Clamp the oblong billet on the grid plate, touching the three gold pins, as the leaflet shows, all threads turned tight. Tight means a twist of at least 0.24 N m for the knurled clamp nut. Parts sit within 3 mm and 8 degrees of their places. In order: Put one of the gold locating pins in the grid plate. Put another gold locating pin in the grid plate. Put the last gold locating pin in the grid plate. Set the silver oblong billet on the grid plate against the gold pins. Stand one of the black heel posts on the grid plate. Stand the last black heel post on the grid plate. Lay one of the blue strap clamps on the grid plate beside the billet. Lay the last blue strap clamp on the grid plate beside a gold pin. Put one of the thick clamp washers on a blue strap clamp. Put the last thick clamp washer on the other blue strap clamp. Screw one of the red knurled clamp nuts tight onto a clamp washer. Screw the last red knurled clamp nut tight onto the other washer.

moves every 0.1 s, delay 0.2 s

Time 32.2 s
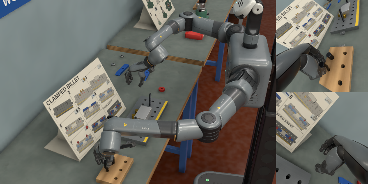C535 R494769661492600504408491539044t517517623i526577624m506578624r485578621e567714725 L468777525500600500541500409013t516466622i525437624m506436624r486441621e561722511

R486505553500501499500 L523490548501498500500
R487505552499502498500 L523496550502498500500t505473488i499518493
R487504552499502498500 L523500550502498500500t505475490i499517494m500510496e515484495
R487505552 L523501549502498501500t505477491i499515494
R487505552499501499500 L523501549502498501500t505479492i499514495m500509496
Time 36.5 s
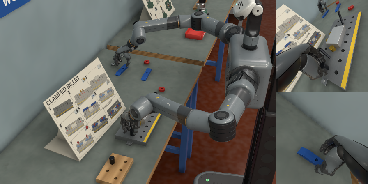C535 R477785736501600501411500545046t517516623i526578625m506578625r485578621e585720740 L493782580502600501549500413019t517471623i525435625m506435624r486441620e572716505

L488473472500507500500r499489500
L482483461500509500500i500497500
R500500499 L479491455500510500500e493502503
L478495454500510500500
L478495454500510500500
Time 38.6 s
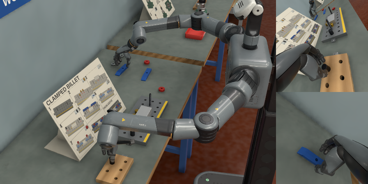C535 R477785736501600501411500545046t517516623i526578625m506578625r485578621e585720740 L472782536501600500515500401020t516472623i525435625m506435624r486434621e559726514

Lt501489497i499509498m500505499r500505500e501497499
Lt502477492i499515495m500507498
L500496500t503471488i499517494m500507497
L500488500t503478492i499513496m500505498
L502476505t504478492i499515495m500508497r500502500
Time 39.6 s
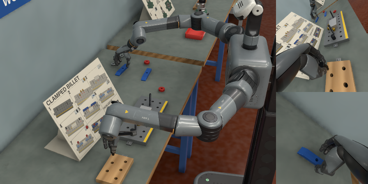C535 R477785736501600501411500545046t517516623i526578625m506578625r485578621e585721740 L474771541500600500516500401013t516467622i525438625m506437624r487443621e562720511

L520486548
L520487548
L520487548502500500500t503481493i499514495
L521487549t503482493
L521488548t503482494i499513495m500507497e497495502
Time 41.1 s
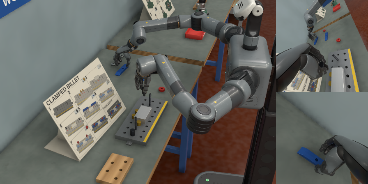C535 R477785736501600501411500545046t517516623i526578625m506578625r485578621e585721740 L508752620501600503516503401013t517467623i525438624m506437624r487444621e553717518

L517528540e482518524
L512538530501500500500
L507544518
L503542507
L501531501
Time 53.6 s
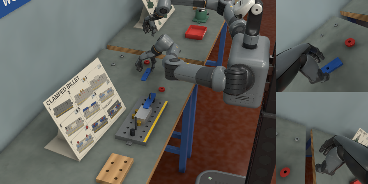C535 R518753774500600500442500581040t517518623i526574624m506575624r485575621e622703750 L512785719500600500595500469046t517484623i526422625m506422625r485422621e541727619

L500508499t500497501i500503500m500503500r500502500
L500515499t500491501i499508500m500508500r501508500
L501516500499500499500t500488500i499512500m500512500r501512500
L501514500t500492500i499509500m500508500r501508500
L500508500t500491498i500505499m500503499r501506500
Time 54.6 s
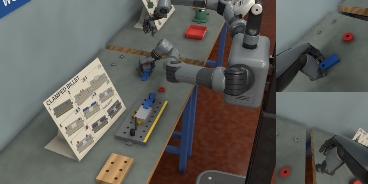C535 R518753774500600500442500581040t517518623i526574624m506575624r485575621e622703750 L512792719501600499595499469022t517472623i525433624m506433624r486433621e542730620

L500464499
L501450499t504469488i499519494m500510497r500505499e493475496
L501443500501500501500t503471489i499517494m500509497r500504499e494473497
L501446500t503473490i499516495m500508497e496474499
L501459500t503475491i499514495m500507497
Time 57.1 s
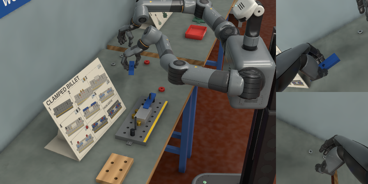C535 R482753739500600500423501564040t517518623i526574624m506575624r485575621e589703742 L491760684500600500600500494022t517472623i525433624m506433624r486434621e543716594

hold
hold
hold
Rt500498501i500503501m500499499 Lm500506498
Rt500491502i501512502m500487492r501492497
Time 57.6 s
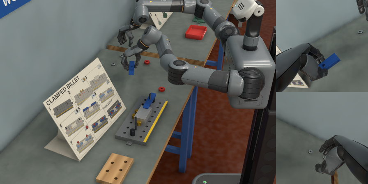C535 R482753739500600500423500564040t517518623i526574624m506575624r485575621e589704743 L491760684500600500600500494022t517472623i525433625m506433624r486434621e543715594

Rt500480501i502521501m500473474r502474483
Rt500474499i502522500m500472463r502466463
Rt501477497i502520497m500484464r501475455
Rm500494475r500489466
Rm500498490r500499482
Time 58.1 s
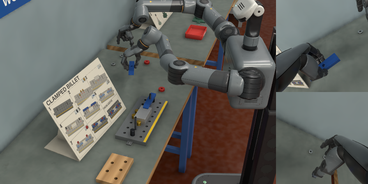C535 R482753739500600500423500564060t516496624i528598626m506546594r487544595e589704743 L491760684500600500600500494022t517472623i525433625m506433624r486434621e543715594

Ri500503499m500499494r500500492
Rt500501500i500500501
R498503501t499506502i499494501 L501498498500502500500t502477492i499513496
R495508504500501500500t500511502i499489501r500500499 L501498496500505500500
R489517507500502500500t500514500i499487498 L501498491500510500500
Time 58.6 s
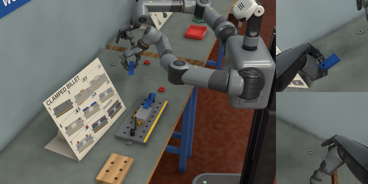C535 R482753739500600500423500564069t517488622i529603625m506544575r487540567e589704743 L491760684500600500600500494022t517472623i525433625m506433624r486434621e543715594

R482525511500504500500t500513496i499490495 L501498486500514500500
R477532512501504500500t500510492i499490489 L500498482500517500500
R475535514501504500500t500511487i499488486 L501498481500518500500
R475536515501504501500t500512488i499489489 L502498481500518500500
R477536514501504501500t500511491i499491494 L502498482500519500500
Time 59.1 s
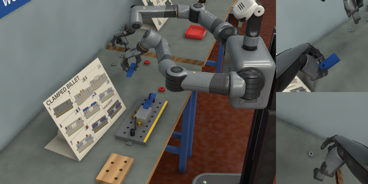C535 R473766744501600500426501568040t517507619i527583618m506544575r487540567e581709740 L491760677500600500595500470023t517472623i525433625m506433624r486434621e539717583

R481538512501504501500t500503496i500498498 L502498482500519500500e498500471
R485538510501503501500t500502498i500497499 L502497483500519499500e500499473
R492530506t500502499 L502498483499518499500e501498476
R497521503t500501500i500499500 L502498482499518500500
R500510501t500502500i500498500 L502497482500518500500
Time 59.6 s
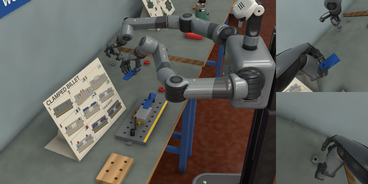C535 R463786751501600500431501572024t517518608i526573609m506544575r487540567e568719731 L492759668500600500579500439023t517472623i525433625m506433624r486434621e537718566

Rt500508499i499493498m500500498r500500498 L502497482500519500500
R500500499t500501500i500500501m500500501r500501500 L502498481500519500500
R500500499m500500501r500500501 L501498481500518500500
Ri500504501m500500501r500500501 L501498482500518500500
Rt500499500 L502498483499519499500
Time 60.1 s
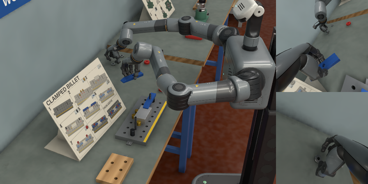C535 R463790751500600501431500572017t517523607i526569608m506544574r487541566e567723730 L492759658499600500553501415023t517472623i525433625m506433624r486434621e539719554

L502498483499519499500
L501497482500518500500
L501498482500518500500
L502498482500519500500
L502498482500519500500e501499496
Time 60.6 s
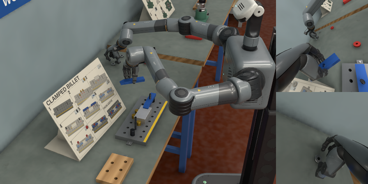C535 R463790752500600501431499572021t517521607i526572609m506544575r487540567e567723730 L493759648500600501520501402023t517472623i525433625m506433624r486434621e540720547

L502498482499518500500
L501498483499518500500
L502498483500519500500
L502498482500519500500
L501498482499519500500
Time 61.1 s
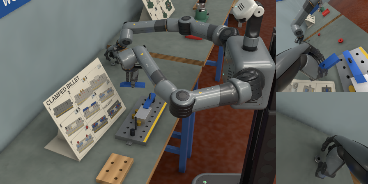C535 R463790751500600501431499572021t517521607i526572609m506544575r487540567e567723730 L493758639500600501485501401023t517472623i525433625m506433624r486434621e541721545

L502498483499518500500
L502498483499518500500
L501498482499518500500
L501498482500519499500
L502498483500519499500
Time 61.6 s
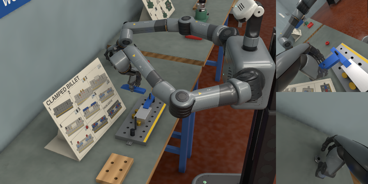C535 R463790751500600501431499572021t517521607i526572609m506544575r487540567e567723730 L494758629500600501452500413023t517472623i525433625m506433624r486434621e541722546

L502498483499518500500e498495506
L502497482499518500500e499493504
L502498482499518500500
L502499483499519500500
L501498483500519500500e498495506
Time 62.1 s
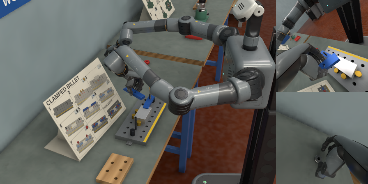C535 R463790751500600501431499572021t517521607i526572609m506544575r487540567e567723730 L495757619500600501424501435023t517472623i525433625m506433624r486434621e540720549

R500499500 L502498483500518500500e499485501
L502498482499518500500e499481501
L502497482499518500500e500480502
L502498483499518500500t501477492r500505498e499481503
L502498483500519500500e501482501
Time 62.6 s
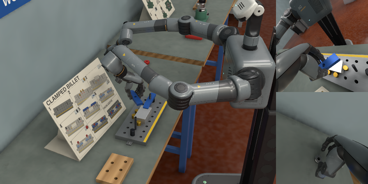C535 R462790751500600501431499572021t517521607i526572609m506544575r487540567e567722730 L495757609501600501406501466023t517472623i525433625m506433624r486434621e539715551

L501498483500519500500e502481501
L502498482499518500500e502483500
L502499482499518500500e502485500
L502500483500518500500e503483499
L502502483500518500500e503483499
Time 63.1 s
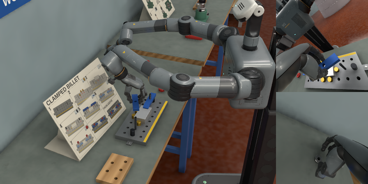C535 R462790751500600501431500572021t517521607i526572609m506544575r487540567e567723730 L496757600501600501400501500023t517472623i525433625m506433624r486434621e540706551

L502506483500518500500e503489497
L501510484499518500500e502495497
L501513488499513500500e501498498
L501516495e500502499
L500512499500501500500
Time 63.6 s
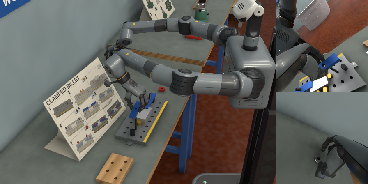C535 R462790751500600501431499572021t517521607i526572609m506544575r487540567e567723730 L496761590501600500406501534023t517472623i525433625m506433624r486434621e541699550

hold
hold
L501498500
hold
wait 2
R501499500
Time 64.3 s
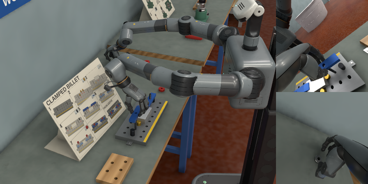C535 R462790751500600501431499572021t517521607i526572609m506544575r487540567e567723730 L496765590501600500407501536023t517472623i525433625m506433624r486434621e541700549

hold
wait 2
L500503500500502501500
L500507501499504501500
L500510501499503500500
L500512500
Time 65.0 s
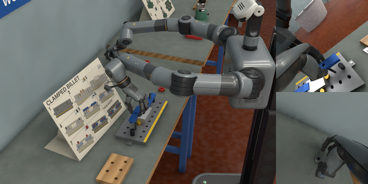C535 R463790751500600501431499572021t517521607i526572609m506544575r487540567e567722730 L496766590501600500407501537023t517472623i525433625m506433624r486434621e541701549

L500516500
L501519500
L501519500
L500514500
L500508500
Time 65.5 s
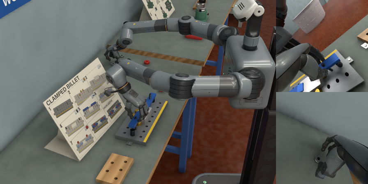C535 R463790751500600501431499572021t517521607i526572609m506544575r487540567e567722730 L496775590501600499408501539023t517472623i525433625m506433624r486434621e540705550

hold
hold
hold
R501505500
R501510499499501500500
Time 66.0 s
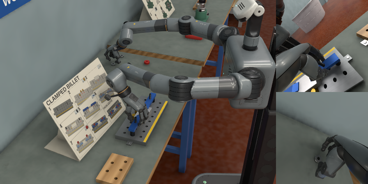C535 R463790751500600501431499572021t517521607i526572609m506544575r487540567e567722730 L496779590501600499408501539022t517472623i525433625m506433624r486434621e540708551

R501513499
R500512499
R500507500
hold
hold
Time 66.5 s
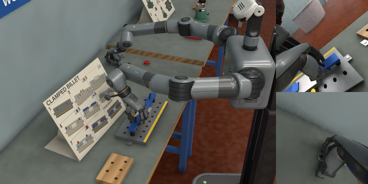C535 R463795751500600500431500573021t517521607i526572609m506544575r487540567e566725729 L496779590501600499408501539022t517472623i525433625m506433624r486434621e540708551

Rt500502500i500497500 L501500500t500482495i499510497m500505499r500504499
Rt500505500i500495500 Lt500494498i500504499m500502499r500501500
Lt500501500i500499500m500499500r500499500
Ri500495500 Lt500501500i500499500m500498500
Ri500495500 Lt500501500i500498500m500498500r500498500
Rt500501500i500495500 Lt500501500i500497500m500497500r500497500
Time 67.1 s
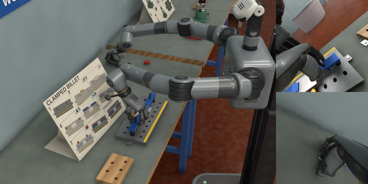C535 R463795751500600500431500573014t517525607i526567609m506544575r487540567e566725729 L496779590501600499408501539025t517474623i525432625m506433624r486433621e540707551

Rt500498500i500499500 Lt500506500i501494500m500494500r499494500
Rt500500499i500499499m500500499r500500499 L500500500t500513500i501490500m500489500r499489500
Rt500502499i500498498m500500497r500500497 Li501491500r499490500
Lt499507500
Rt501504499i500497499m500500497r500500497 Lr500497500
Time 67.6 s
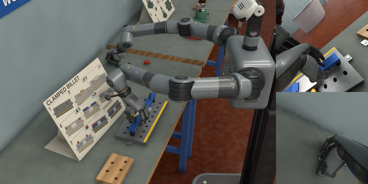C535 R463795751500600500431500573013t517524607i526564609m506544574r487540566e566725729 L496779590501600499408501539042t517483624i526424625m506424624r485425621e540708551

Rm500500497r500500497
Rm500500497r500500497
R500496500t500502500i500496499m500500497r500500497
R500491499m500500497r500500497 L500499500
R501486498 L500498500
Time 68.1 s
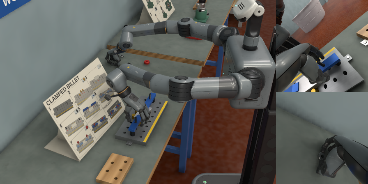C535 R463795751500600500431500573010t518527607i526564609m506544570r487540561e566725729 L496779590501600499408501539050t517487623i527420625m506420624r484420621e540708551

R502482494500499500500m500500497r500501498 L500497500e501495501
R505479479500498500500 L501491499
R509478463500496500500 L501482499
R511482453500495499500 L502468496500499500500
R512487449500495499500 L505458491500496500500e507479488
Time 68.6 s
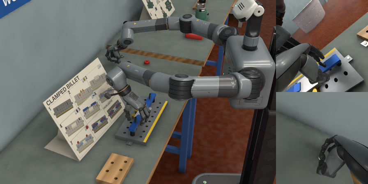C535 R464787745500600500430500571011t517527608i526564609m506544566r487541558e568721732 L496776590501600499408501539050t517487624i527420625m506420624r484420621e540706551

R512491447500495500500 L513460481500491500500e513477475
R512491447500495500500 L520469469500486500500e519480463
R512491445500495499500 L523479462500483500500e524484458
R512491446500495499500 L523487460500481500500e527489459
R512492447500495500500 L523493460501481499500e529493460
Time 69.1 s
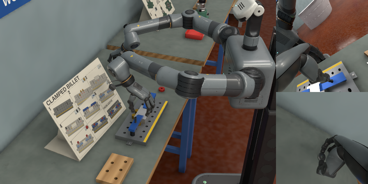C535 R470780717500600501423499564010t517527608i526564609m506544565r487541558e571715734 L502757580500600499403500524050t516487624i527420625m506420624r484420621e546696540

R512492448500495500500 L524496461501481499500e531495463
R512491448499495500500 L524497461500481499500e533496466
R512492449500495499500 L524497461500482500500e534498469
R512491448500495499500 L524498461500482500500e536499471
R512492448500495500500 L524498461500482499500e538500474
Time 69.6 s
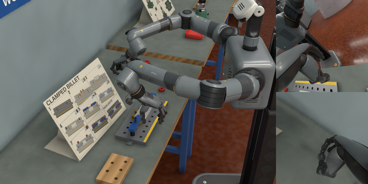C535 R476776688500600501418499557010t517527608i526564609m506544565r487541558e566714730 L515754558500600500401500488050t516487624i527420625m506420624r484420621e562691518

R511491447500495500500 L523498462500482499500e538501478
R512492447500495500500 L521498465500483500500e537501482
R512491447499495500500 L516499473500487500500
R512491448500495500500 L511499483500492499500
R511492450500495499500 L505499493
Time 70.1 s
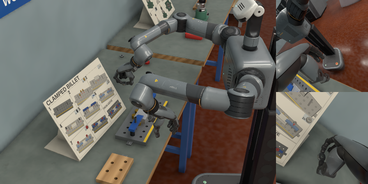C535 R482771658500600501413499549010t517527608i526564609m506544565r487541558e557713720 L527753538499600500410500457050t516487624i527420625m506420624r484420621e583691504

R511493449500495499500 L500500498499499500500
R511492449500495500500 L499500500
R512492448500495500500 L500500500500500500500
R512491447499495500500
R513491446499495501500 L501500500
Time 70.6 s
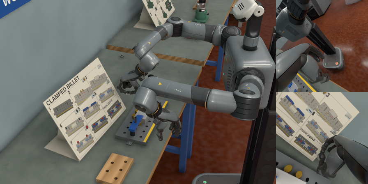C535 R487767630500600501408500540010t517527608i526564609m506544565r487541558e547712703 L529753535500600500412500452050t516487624i527420625m506420624r484420621e588692502

R512492447500495501500
R512494448500495500500
R511501451500495500500
R510510458499495500500e499508465
R506516474e500512479
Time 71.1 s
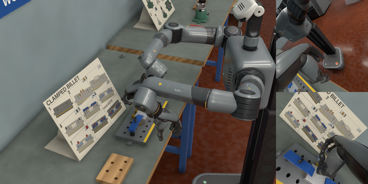C535 R493763600500600501405500532010t517527608i526564609m506544565r487541558e542710680 L529753535500600500412500452050t516487624i527420625m506420624r484420621e588692502

R502517491
R500511501
hold
hold
hold
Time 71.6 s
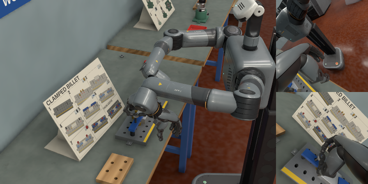C535 R495770591500600500404500528010t517527608i526564609m506544565r487541558e542714670 L529753535500600500412500452050t516487624i527420625m506420624r484420621e588691502

R500500499
hold
R500501500500500498500
R499503500500500495500
R499506500500500495500
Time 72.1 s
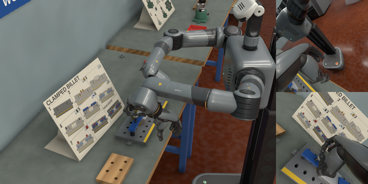C535 R495770591501600500404500528010t517527608i526564609m506544565r487541558e542714670 L529753535500600500412500452050t516487624i527420625m506420624r484420621e588691502

R499508500
R500510500
R500512500
R500513500
R500513500t501503498m500501500r500501500
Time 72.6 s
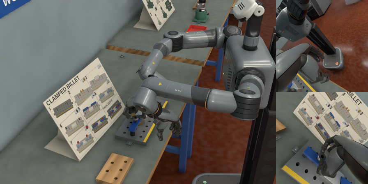C535 R495774591506600500404506528010t517527608i526564609m506544565r487541558e542716669 L529753535500600500412500452050t516487624i527420625m506420624r484420621e588691502

R500509500
R500504500
hold
hold
R500500500t501501499i500498499
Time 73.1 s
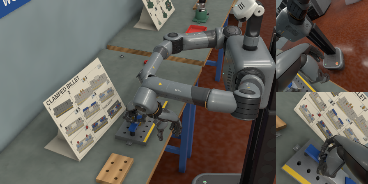C535 R495779591506600500404505528011t517527607i526564609m506545565r487542558e542719669 L529752535500600500412500452050t516487624i527420625m506420624r484420621e588691502

R500499500t500499500i500499500
R500498500i500501500
R500497500t500498500i500502500
R500491500t500498500i500503500
R500482501t500497500i500503500
R500470507t500494501i501507500m500499504r500499503
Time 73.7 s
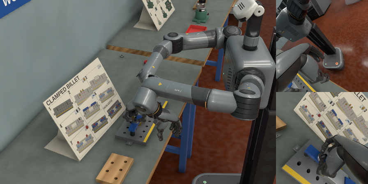C535 R495778591506600500404505528013t517526607i526566609m506545565r487542558e542718669 L529753535500600500412500452050t516487624i527420625m506420624r484420621e588691502

R499463515500501500500t500495500m500499506r500499505
R497474531500503500500m500499507r500498506e499491527 L500499501
R494490546501505500500m500500505r500499505
R493500553500505500500m500500504r500499504
R493504554500505500500
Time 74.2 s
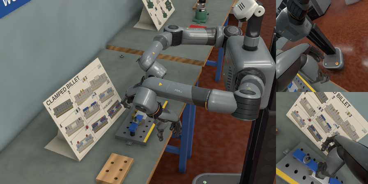C535 R494764601505600500405505531022t517520607i526573609m506544572r487541564e542712676 L529753534500600500412500452050t516487624i527420625m506420624r484420621e588691502

R494505553501505500500
R494505551501505500500
R494505551500505500500 L501500499
R493505552500505500500
R493505552501505500500e518503536
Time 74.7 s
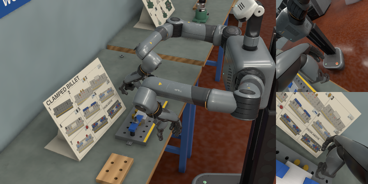C535 R491766630504600500408504540022t517520607i526573609m506544575r487540567e546712700 L529752535500600500412500452050t516487624i527420625m506420624r484420621e587692502

R494505552501505500500
R494506553500505500500
R493505553500505500500
R493504552501505500500
R494505552501505501500
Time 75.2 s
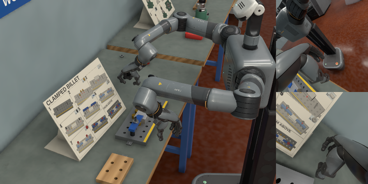C535 R488769659504600499413504549022t517520607i526573609m506544575r487540567e557712720 L529753535500600500412500452050t516487624i527420625m506420624r484420621e588691502

R494505553500505501500
R493505552500505500500
R493505552500505500500
R493505552500505501500
R494505553500505501500
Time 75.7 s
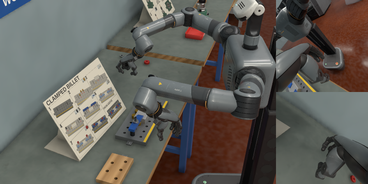C535 R485772688503600500417503556022t517520607i526573609m506544575r487540567e569711732 L529752535500600500412500452050t516487624i527420625m506420624r484420621e588691502

R494505552501505501500
R493505553501505501500
R493505553500505500500
R494505552500505500500
R494506552500505501500
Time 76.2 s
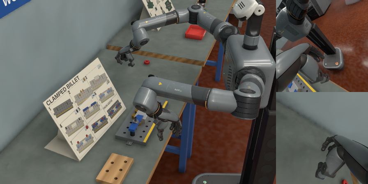C535 R482775717502600500423502564022t517520607i526573609m506544575r487540567e579710739 L529752535500600500412500452050t516487624i527420625m506420624r484420621e588691502

R493505553501506501500
R493505553501505501500
R494506551500505501500
R494505552500505501500
R494506552501505501500
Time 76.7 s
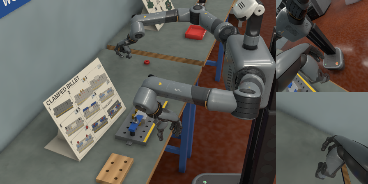C535 R479778746502600500430501571022t517520607i526573609m506544575r487540567e582712741 L529752535500600500412500452050t516487624i527420625m506420624r484420621e588691502

R493507552501505501500
R493514546501505501500
R495521539501504501500
R497523523
R499519508
